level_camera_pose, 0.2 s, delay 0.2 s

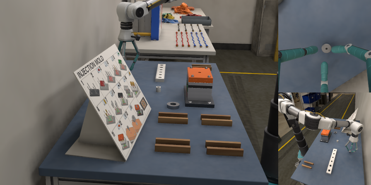R -59 468 1713, 0 100 0, -97 0 -26, 33, tips 0 -23 200, 20 12 200, -20 11 200. Base. Camera 532, 0 33 94, 100 -1 0
R485617678500600500403500474033t500500500i500500500m500500500 B500500500

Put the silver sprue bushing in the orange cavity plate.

R485622677
